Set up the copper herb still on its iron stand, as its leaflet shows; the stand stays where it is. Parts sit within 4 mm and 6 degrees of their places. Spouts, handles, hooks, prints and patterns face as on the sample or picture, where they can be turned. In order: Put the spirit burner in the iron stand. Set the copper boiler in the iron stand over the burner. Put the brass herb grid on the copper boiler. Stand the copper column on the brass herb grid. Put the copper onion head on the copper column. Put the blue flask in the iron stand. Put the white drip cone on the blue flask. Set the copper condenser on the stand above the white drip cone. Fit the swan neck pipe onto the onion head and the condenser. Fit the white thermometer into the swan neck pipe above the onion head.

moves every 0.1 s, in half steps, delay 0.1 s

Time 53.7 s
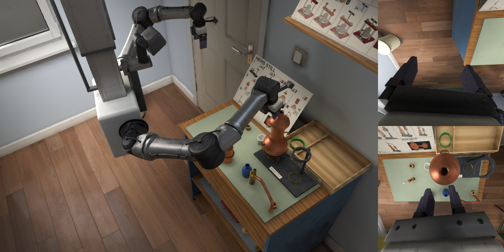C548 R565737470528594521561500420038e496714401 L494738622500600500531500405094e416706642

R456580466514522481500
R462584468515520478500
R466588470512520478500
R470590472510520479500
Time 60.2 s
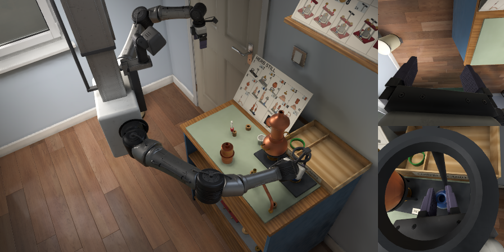C548 R600793446553564556573500431022e500746395 L494738622500600500531500405094e416706642

R500504500
R500504500503500498500
R503506501
R502508499
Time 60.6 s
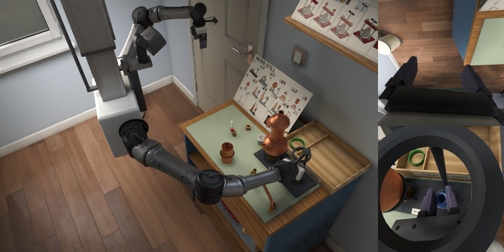C548 R600794446553563557573501431022e500747395 L494738622500600500531500405094e416706642

R500508500
R500508500
R500508500
hold
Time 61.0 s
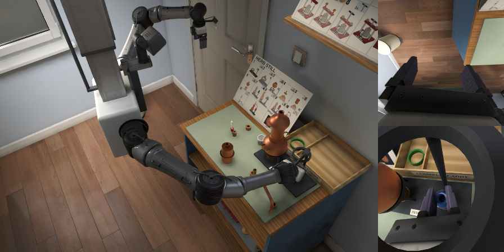C548 R600796446553562557573501431022e500748395 L494738622500600500531500405094e416706642

hold
R500500500
hold
hold
hold
R500500500500500500510
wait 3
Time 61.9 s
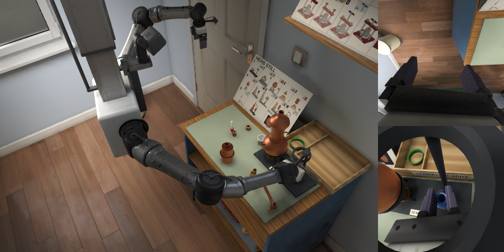C548 R600796446553562557573501431025e500748395 L494738622500600500531500405094e416706642

hold
hold
R495500496
R483500482
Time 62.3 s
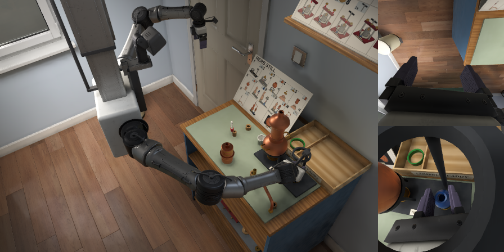C548 R600796446553562557573501431032e500748395 L494738622500600500531500405094e416706642

R471500471
R465498461
R460486464498504501500
R454466477497512502500
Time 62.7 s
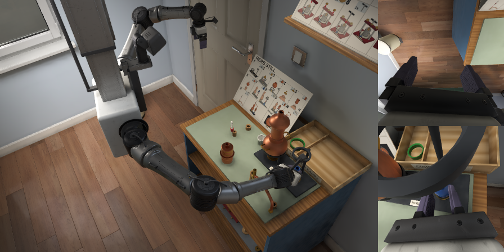C548 R594795440554563557572500431032e495748389 L494738622500600500531500405094e416706642

R452450496495518503500
R452444517496524505500
R451444535497526507500
R450448552496526505500e485470491
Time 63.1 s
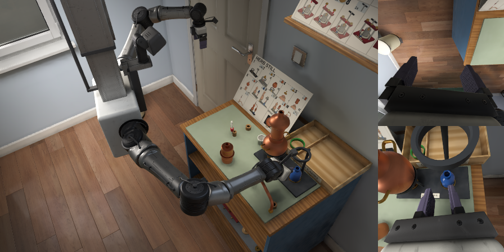C548 R582783442560566545560500420032e485737381 L494738622500600500531500405094e416706642

R448454563498528504521e497490499
R447462573499528503500e508492509
R448470582499528503500
R453476588498526501500
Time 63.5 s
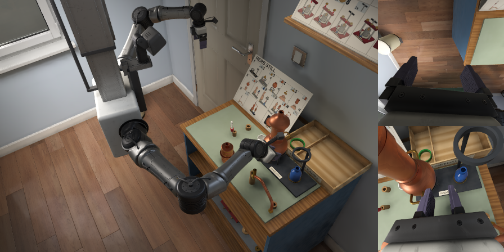C548 R571776455566568533545500411036e484736381 L494738622500600500531500405094e416706642

R456486593500526500500
R463498596502526499500
R469506599502526496500e562474579
R482516600501528494500e568476599
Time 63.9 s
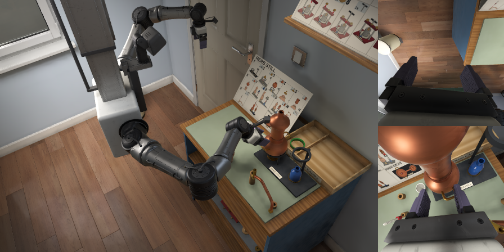C548 R563773475571567519526500404053e494731391 L494738622500600500531500405094e416706642

R494528597502532492500e569488613
R512546588501534490500e565508618
R527560573501534490500e557524616
R531576551502528492500e543540598
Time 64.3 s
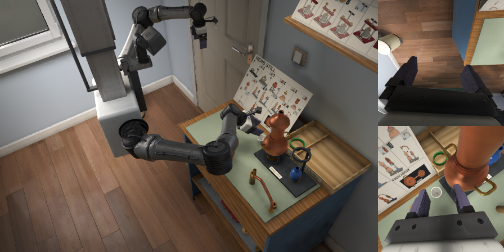C548 R564783497579562499500499400053e511730421 L494738622500600500531501405094e416706642

R528584532500520493500e529546570
R519576511499512496500
R508556502
R503534498
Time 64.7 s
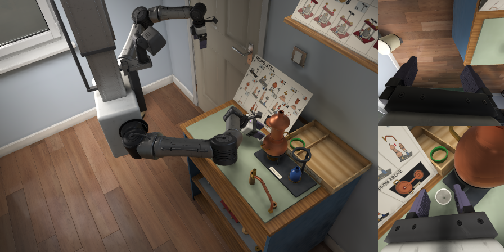C548 R568797501580559491489500401053e516738431 L494738622500600500531501405094e416706642

R502520499500500500500
R500510500
R500504500
hold
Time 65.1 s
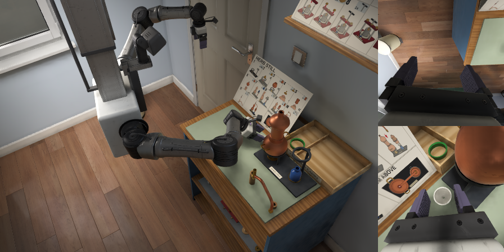C548 R568801501580559491489500401053e516741432 L494738622500600500531500405094e416706642

hold
hold
R500512500
R502526499
R502538499
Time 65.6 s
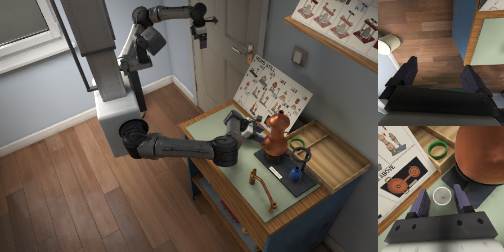C548 R569804501580559491489500401053e516743432 L494738622500600500531500405094e416706642

R502540499e503520508
R500534500e502512506
R499524503
R500512500
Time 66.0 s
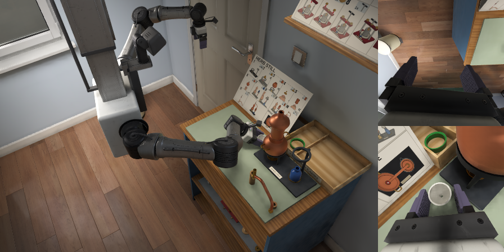C548 R569810501580559491489500401053e517746433 L494738622500600500531500405094e416706642

hold
hold
R500500500500500500485
hold
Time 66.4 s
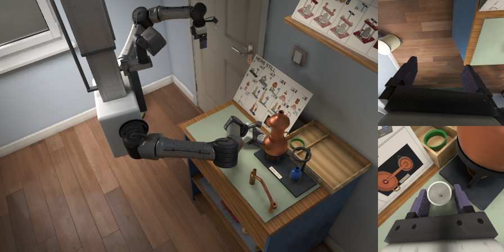C548 R569811501580559491489500401053e517747434 L494738622500600500531500405094e416706642

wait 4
R500500500500500500495
hold
hold
R500486500
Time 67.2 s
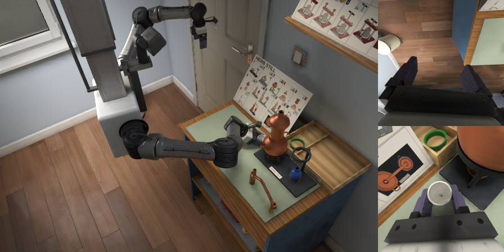C548 R569811501580559491489500401043e517747434 L494738622500600500531500405094e416706642

R500472500
R494460502501498502500
R484454501501494504500
R462446496501486509500e489458464
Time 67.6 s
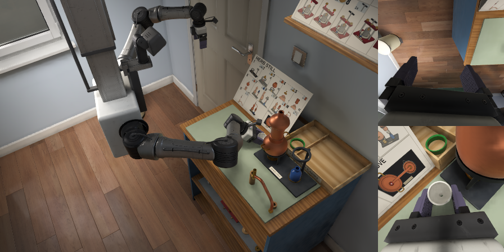C548 R568806501580559492490500401043e516744432 L494738622500600500531500405094e416706642

R444438487500480514500e481448445
R435434471499476517500e471450426
R440436456499472517500e459454408
R454440437499472517500
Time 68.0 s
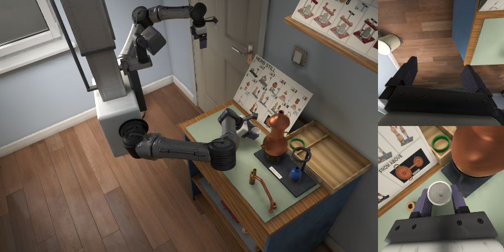C548 R556791497574567504506500400043e510732416 L494738622500600500531500405094e416706642

R468444423498474516500
R486454413498476511500
R499462407498476508500
R515474406501476504500e426512410
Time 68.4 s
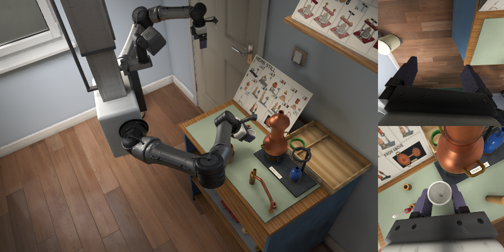C548 R550781483566574516523500403043e499730398 L494738622500600500531500405094e416706642

R528480405500476500500
R542490408501476497500
R552498411502478496500
R561506417503478493500
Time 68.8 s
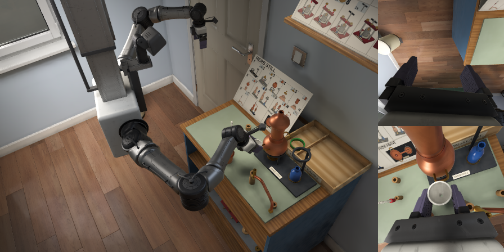C548 R556777462561575527540501408043e484734381 L494738622500600500531500405094e416706642

R565510424503476491500
R572518431505476489500
R578524440507476488500
R579530453508474487500
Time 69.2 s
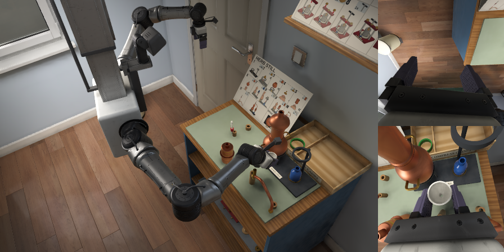C548 R570779445559570540555501417043e479740376 L494738622500600500531500405094e416706642

R580534465510472486500e534534523
R573534481508476487500
R563534497508484490500
R550520518506490494500
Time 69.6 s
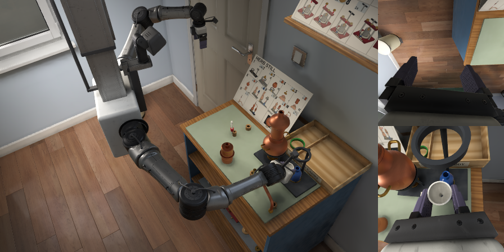C548 R587786437556562555570501429043e486746381 L494738622500600500531500405094e416706642

R540508531
R530500535
R525500531
R519500521
